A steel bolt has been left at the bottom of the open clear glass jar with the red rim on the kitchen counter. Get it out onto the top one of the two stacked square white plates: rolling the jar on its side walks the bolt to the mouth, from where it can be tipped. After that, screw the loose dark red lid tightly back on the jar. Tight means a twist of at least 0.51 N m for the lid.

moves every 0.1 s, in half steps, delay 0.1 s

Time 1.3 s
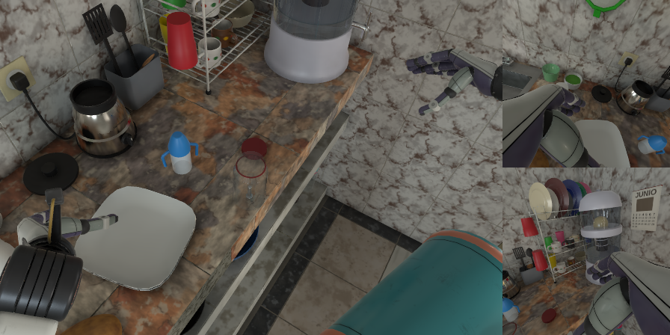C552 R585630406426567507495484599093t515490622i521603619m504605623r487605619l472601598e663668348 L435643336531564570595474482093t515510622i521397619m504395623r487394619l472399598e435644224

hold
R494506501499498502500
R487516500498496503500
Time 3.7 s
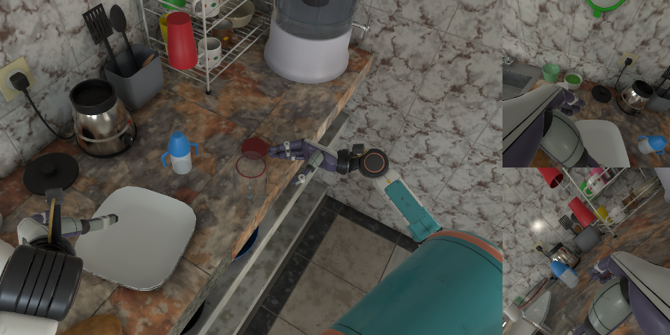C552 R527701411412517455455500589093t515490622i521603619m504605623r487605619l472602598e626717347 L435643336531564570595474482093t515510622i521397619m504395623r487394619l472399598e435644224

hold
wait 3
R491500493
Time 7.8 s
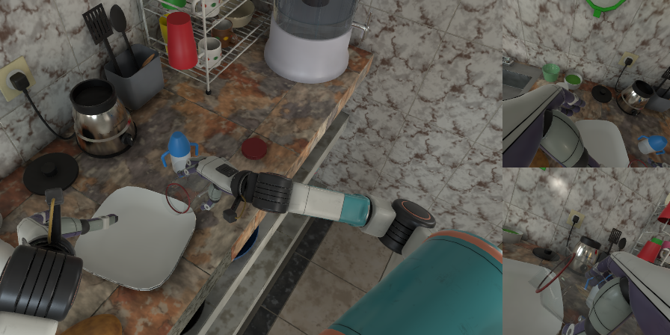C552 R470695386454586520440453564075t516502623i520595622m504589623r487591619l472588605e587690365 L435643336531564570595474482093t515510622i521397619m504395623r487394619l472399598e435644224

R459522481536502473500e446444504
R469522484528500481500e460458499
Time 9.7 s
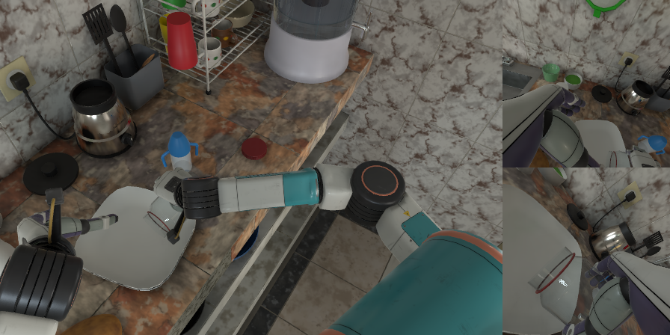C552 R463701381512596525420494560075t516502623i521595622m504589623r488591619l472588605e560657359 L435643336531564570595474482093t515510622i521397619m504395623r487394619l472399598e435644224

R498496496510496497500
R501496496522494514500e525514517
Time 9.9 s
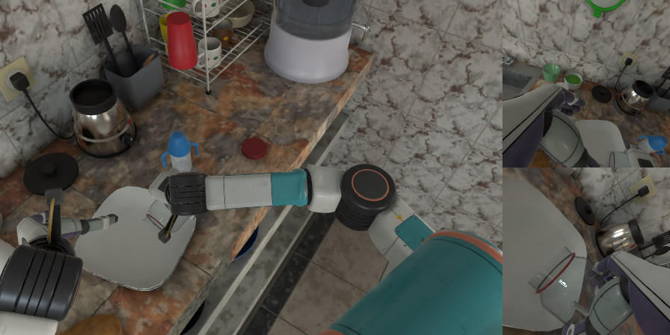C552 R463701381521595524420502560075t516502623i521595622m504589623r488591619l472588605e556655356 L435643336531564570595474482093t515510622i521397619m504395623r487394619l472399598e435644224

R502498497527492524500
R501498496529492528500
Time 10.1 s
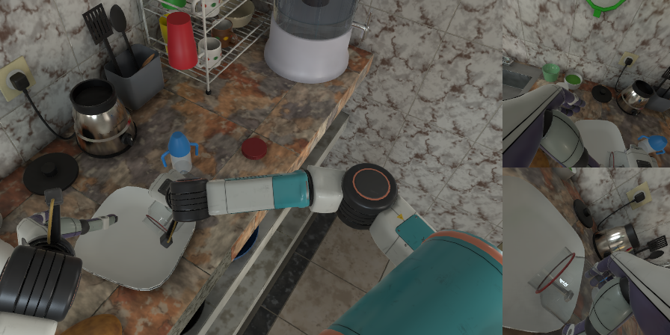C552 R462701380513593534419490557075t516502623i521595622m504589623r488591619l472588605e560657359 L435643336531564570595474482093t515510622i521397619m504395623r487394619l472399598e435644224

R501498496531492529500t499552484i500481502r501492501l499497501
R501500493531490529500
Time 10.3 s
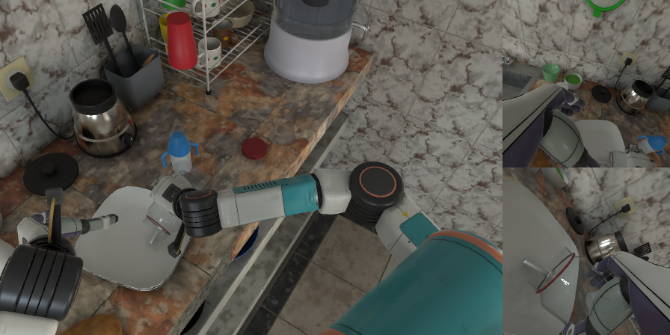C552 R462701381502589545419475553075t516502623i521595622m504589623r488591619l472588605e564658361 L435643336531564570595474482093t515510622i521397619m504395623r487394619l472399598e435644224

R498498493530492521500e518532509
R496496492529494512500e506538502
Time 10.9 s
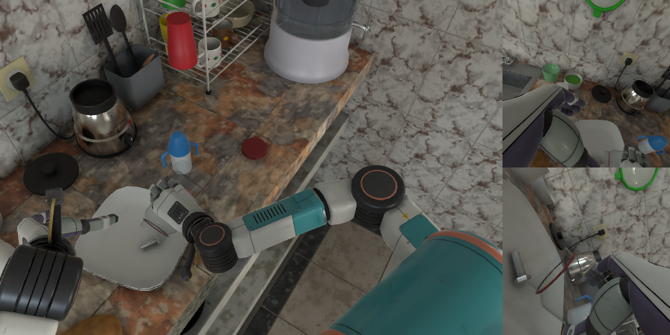C552 R460699379491571570419454535075t515502623i522595622m504589623r488591620l472589605e563660361 L435643336531564570595474482093t515510622i521397619m504395623r487394619l472399598e435644224

R505492504510500490500
R513492515505500496500
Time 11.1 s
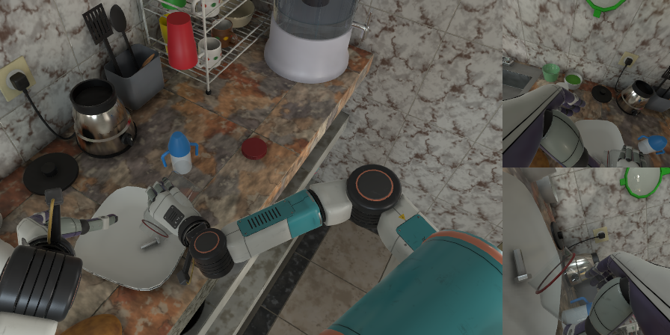C552 R460698378493568573417456534075t515502623i522595622m504589623r488591620l472589605e562660360 L435643336531564570595474482093t515510622i521397619m504395623r487394619l472399598e435644224

R520492523
R520492526
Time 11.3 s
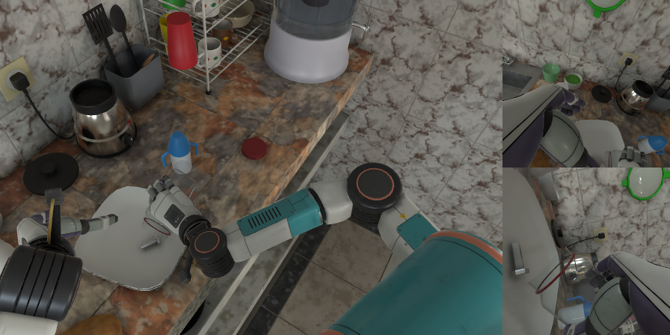C552 R461697380494566575416456533075t515502623i522595622m504589623r488591620l472589605e562659361 L435643336531564570595474482093t515510622i521397619m504395623r487394619l472399598e435644224

R517494521
R510496513
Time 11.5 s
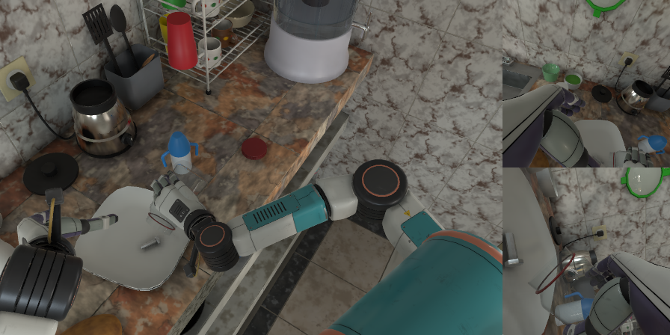C552 R464696384494566575416456533075t515502623i522595622m504589623r488591620l472589605e566658362 L435643336531564570595474482093t515510622i521397619m504395623r487394619l472399598e435644224

hold
R503498500
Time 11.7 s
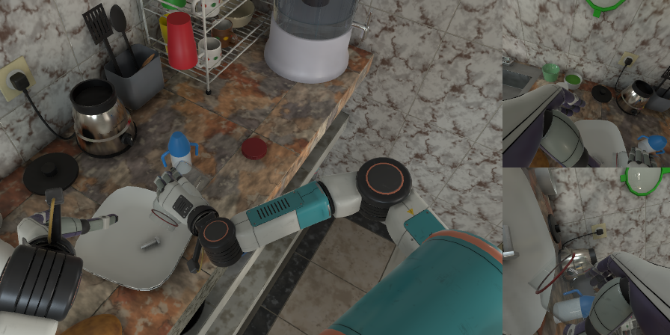C552 R464696385494566575416456532075t515502623i522595622m504589623r488591620l472589605e567657363 L435643336531564570595474482093t515510622i521397619m504395623r487394619l472399598e435644224

hold
Rt501551484r500492501l500496501
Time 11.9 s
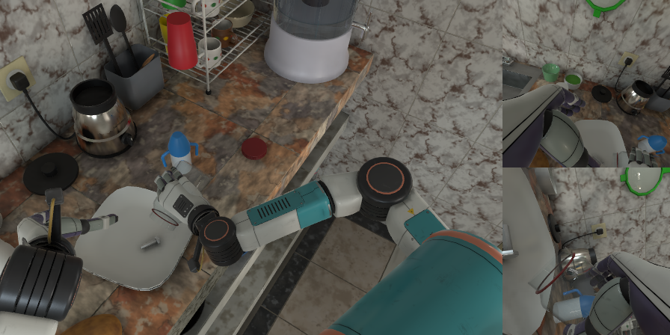C552 R465696385494566575416456532075t515502623i522595622m504589623r488591620l472589605e567657363 L435643336531564570595474482093t515510622i521397619m504395623r487394619l472399598e435644224

R500496500 L502500501t500498500i500501501m500502500r500502500l500501501
R500490500495500504500 L509504507499504502500t500495500i500504501m500505500r500505500l500503502
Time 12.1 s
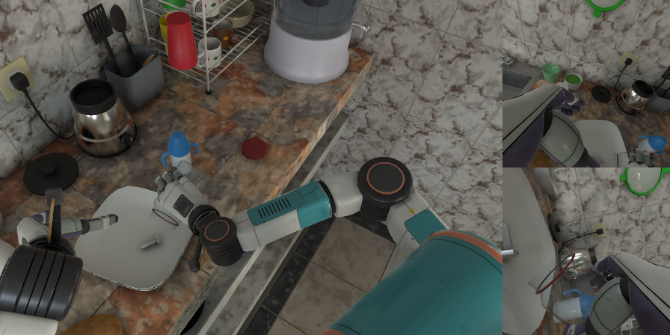C552 R465696385494566575416456533075t515502623i522595622m504589623r488591620l472589604e567657363 L435643336531564570595474482093t515510622i521397619m504395623r487394619l472399598e435644224

R505484504490500510500r500493501l500499500e517514508 L521510516498508506500t500488502i500505502m500503501
R517476514479502517500e538518517 L541520532497516510500t500499500i500501500m500501500r500501500l500501500
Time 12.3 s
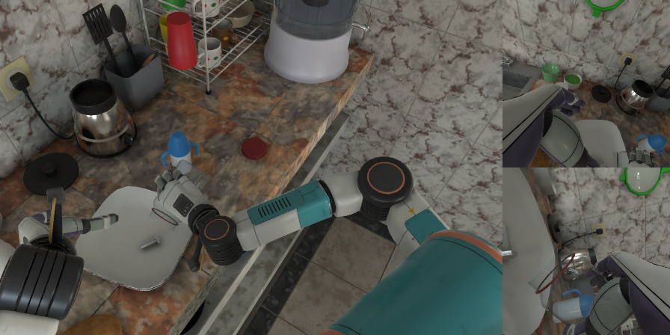C552 R465695385493568573417455534075t515502623i522595622m504589623r488591620l472588604e568658364 L436644337531565569595475480093t515507622i521399620m504398623r487398620l472400599e434644226

R533470526470502525500 L559530548495522514500t500499500m500500499r500501500l500501500
R552472543460500532500r500493500l500501500 L572538561492528517500t500486500i500505501m500505500
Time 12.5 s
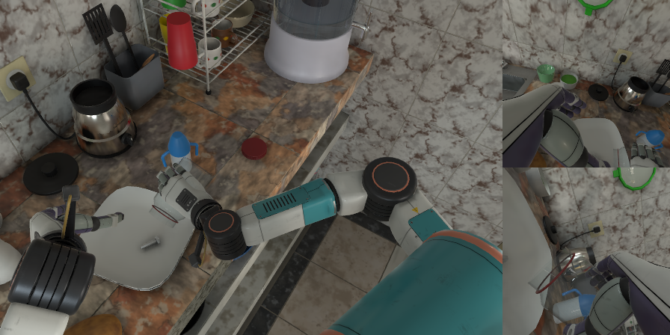C552 R466693386490572569420454537075t515503623i522595622m504589623r488592620l472589604e571659365 L440646339533566567595478476088t515502623i521401620m504398623r487399619l472401600e432645228

R569476554453498534500 L581542568491532521500t500501499i500501500m500501500
R584482555453498534500 L584544571491532521500t500497500i500503500m500502500
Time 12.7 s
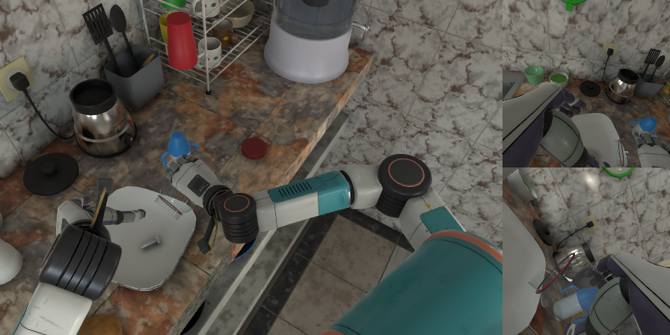C552 R473690391479582554427450546075t515503623i522596621m504589623r488592620l472590604e587662370 L450652348535572560592484464082t515498623i521402621m504401623r488399620l472402600e425653247

R589488549453498534500i499482502l499496501 L583544569492530519500t500509499i500498500m500499500l501502501e487598670
R597494535450498535500e626546501 L584544568492532519500
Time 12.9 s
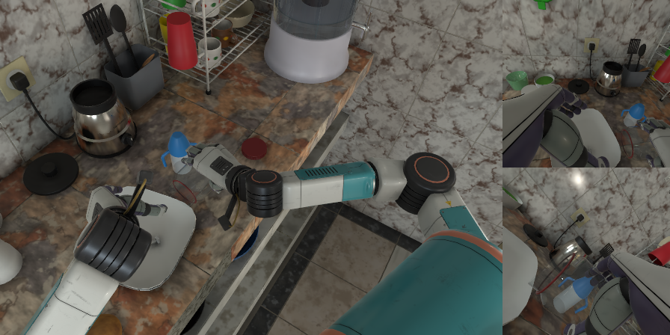C552 R479689396470586542431450553075t514503623i522596621m504590623r488592620l472591604e594663371 L457656354536576555589489456084t515500623i521402620m504401623r488400620l472402600e423660257

R604494523450498535500e627548490 L587542568491534521500
R609498516452498536500r501491501l500500501 L587544570491534521500
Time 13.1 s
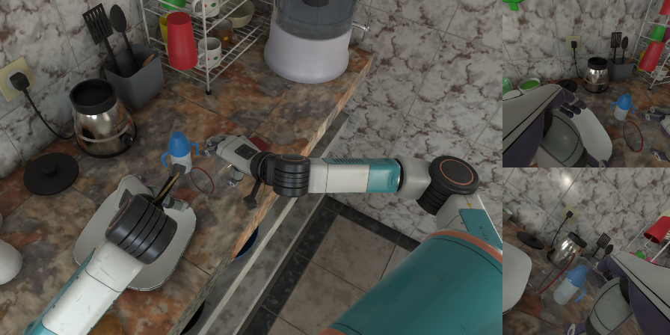C552 R489688399459587525437452562075t514503623i521596621m504589623r488592620l471589604e607668371 L465661361536580548584494446087t515503622i521401621m504400623r488400620l472403601e424668273

R610502512452498536500l500501500 L585544573491532521500
R611504508450496535500 L577544577491532521500
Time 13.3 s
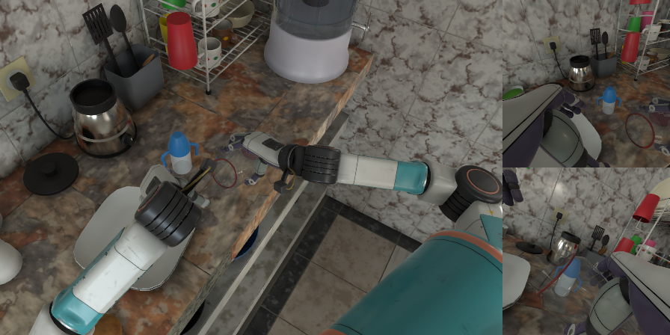C552 R504688401444583505444458572075t514503623i521596621m504590623r488592620l471590604e628674367 L477667371535586538574499433089t515505622i521401621m504400623r488400620l473404601e429674294

R609504503450496535500r500492501l500496501 L567544583492532519500
R602508499451498533500r500493501l500494502 L554544590492532519500
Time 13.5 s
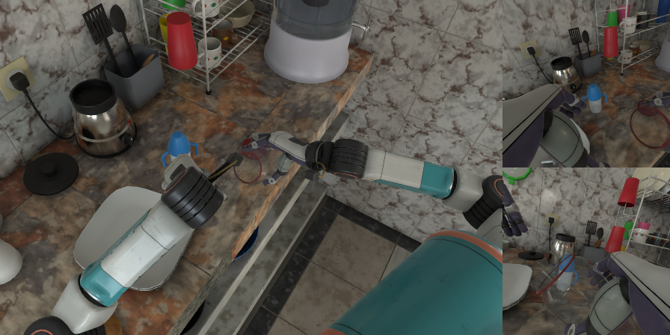C552 R512688401436577493448463577075t514503623i521596621m504590623r488592620l471591604e635675365 L483671377533589532568501427089t515505622i521401621m504400623r488400620l473404601e432675299

R597514492451498533500 L545544596492532519500
R593524478451498533500t502551484l500498501 L539544599492532519500
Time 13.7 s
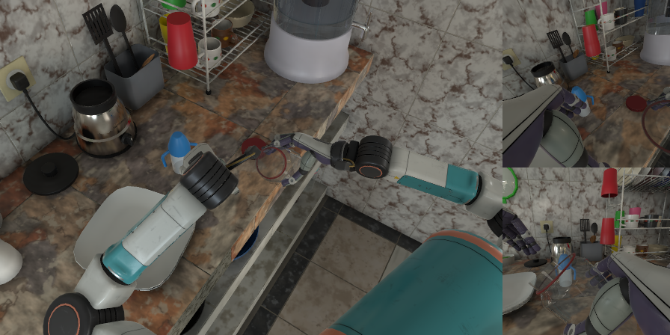C552 R524689401427565480451471582075t514503623i521596621m504590623r488592620l471589604e646676360 L490676387530592525558504419089t515505622i521401621m504400623r488400620l473404601e437677308

R588534465450496535500l501495501 L540546602494532521500
R577536456454496533500 L539546603494532521500e556494564
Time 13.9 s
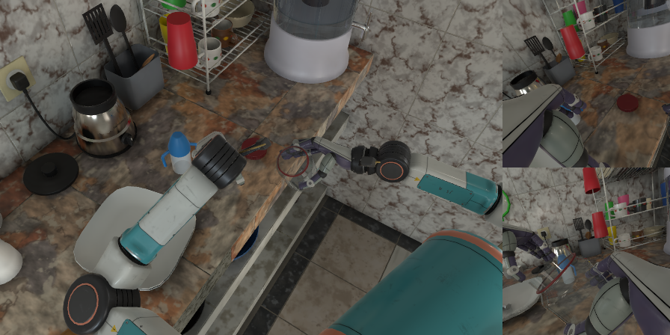C552 R534690399420551469454481587075t515503623i521596621m504590623r488592620l471589604e655679353 L494681398525595518547504412089t515505622i521401621m504400623r488400620l473404601e443678316

R564534456461496528500 L539546603492532519500e559490561
R545526464471496521500m500484498l500499500 L539544603494532518500
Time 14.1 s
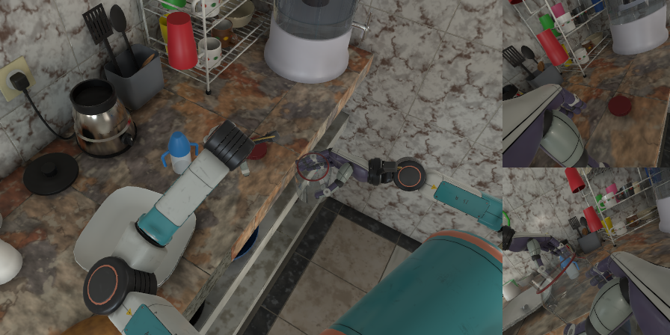C552 R544694393414531460456493589075t515503623i521596621m504590623r488592620l472589604e664689342 L499688412518598511532504405089t515505622i521401621m504400623r488400620l473404601e453677327

R528520476480498512500l500501500 L539546603495532519500
R513510487489498507500 L535542595495530519500
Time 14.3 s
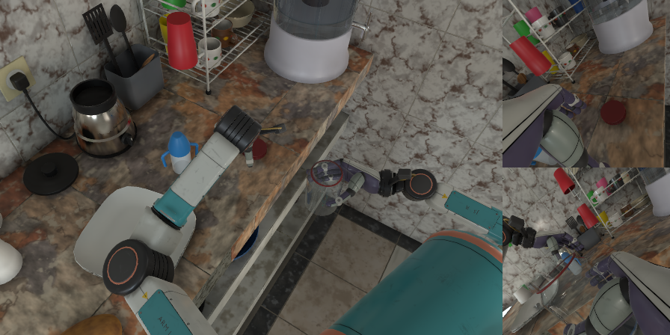C552 R549697390412521457455498589075t515503623i521596621m504590623r487592620l472589604e666692337 L504693423512599505520503402089t515505622i521401621m504400623r488400620l473404601e461676334

L527536582495526516500
Ri500482502r500494500l500496501 L519526560497518510500
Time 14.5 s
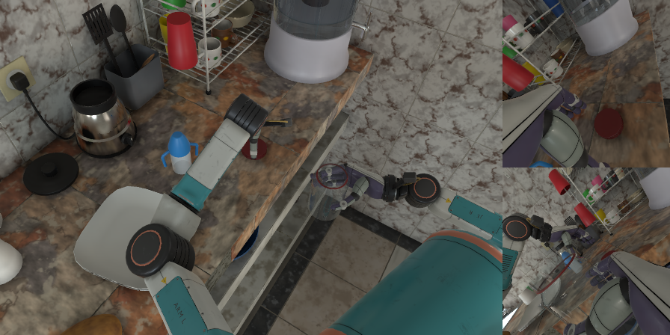C552 R550697389412518456455500589075t514503623i521596621m504590623r487592620l472590604e667693337 L507696431506600502511501401089t515505622i521401621m504400623r488400620l473404601e466675337

Rt503550484l500494502 L511516539501510506500
L504508518502504504500
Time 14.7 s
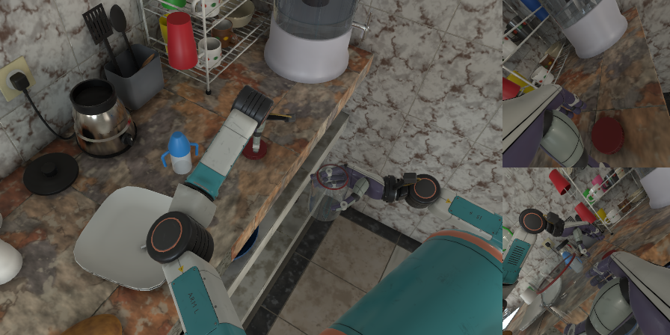C552 R550697389412518455455500589075t514503623i521596621m504590623r487592620l472590604e666693337 L509700438501600499503499400089t515505622i521401621m504400623r488400620l473404601e474673342

Rr501492501l500497501 L498502506502502501500
Rl500495501
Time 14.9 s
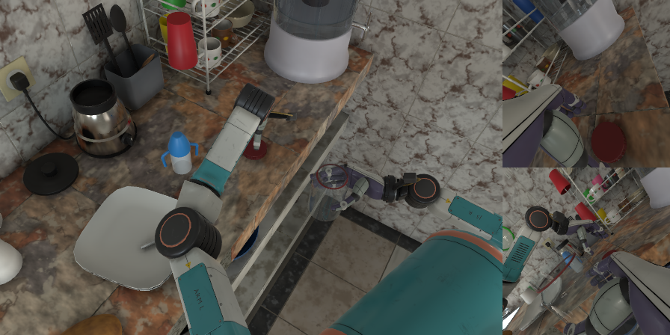C552 R550697389412518455455500589075t515503623i521597621m504590623r487592620l471589604e666693337 L510701440500600500501500400089t515505622i521401621m504400623r488400620l473404601e476672343

Rl501494502
hold
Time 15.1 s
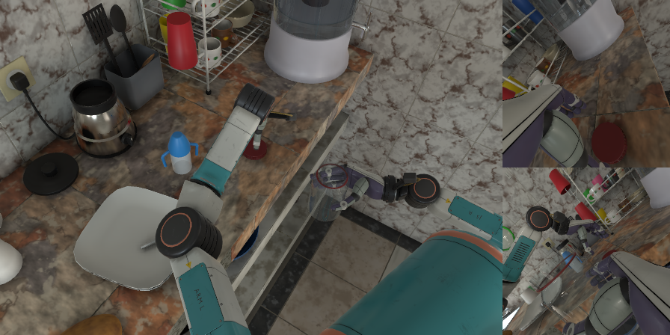C552 R550697389412518455455500589075t516504623i521597621m504590623r488592620l471589604e666693337 L509701440500600500500500400089t515505622i521401621m504400623r488400620l473404601e476673343

Rt500550484m501483498r500494500l500498501 L498506499
Rl501495501 L498516499
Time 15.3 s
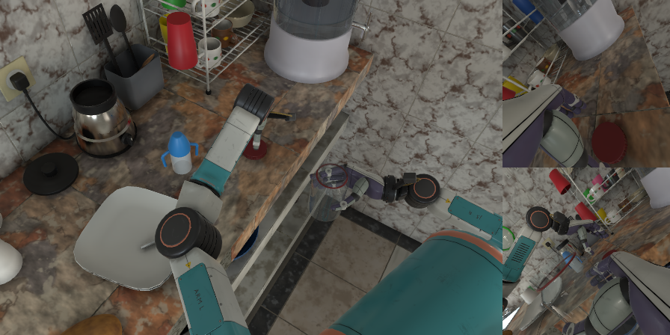C552 R550697389412518455455500589075t517503623i521597621m504590623r488592620l471588605e666693337 L509701440500600500500500400089t515505622i521401621m504400623r488400620l473404601e476673343

L498532499
Rr501493501 L498546499500498500500
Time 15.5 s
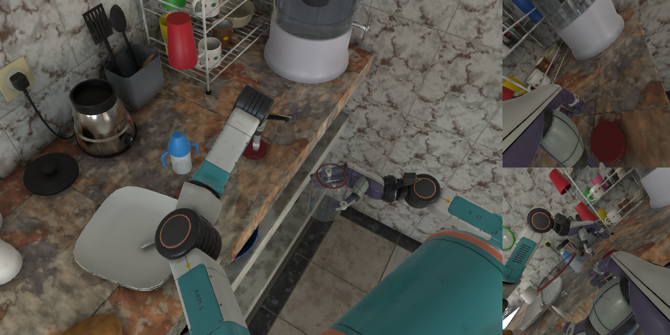C552 R550697389412518455455500589075t516503623i521597621m504590623r487592620l471589604e666693337 L509703440500600500500500400089t515505622i521401621m504400623r488400620l473404601e476674342

Rt499550484r501492501l500498501 L498552499
Rl500499500 L498548499
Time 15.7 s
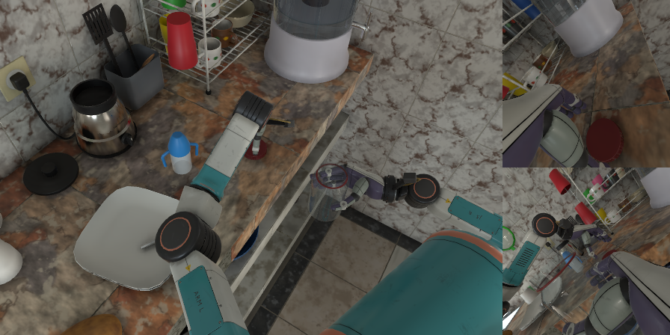C552 R550697389412518455455500589075t516503623i521597621m504590623r487592620l472588604e666693337 L509708440500600500501500400089t515505622i521401621m504400623r488400620l473404601e476676342

Rr501493500 L498538499501500498500
Ri501482502l501495502 L500528500t500499500i500501500m500501500r500501500l499495498e497508498
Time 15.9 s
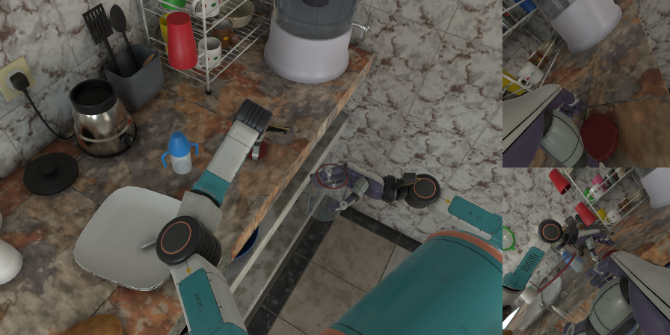C552 R550697389412518455455500589075t516504623i521597621m504590623r488592620l471589604e666693337 L509713440500600500501500400089t515505622i521401621m504400623r488400620l473404601e476679341

L500516500t500496500i500504501m500504500r500504500l499497499
L498508499t500495500m500505500r500505500l500499500
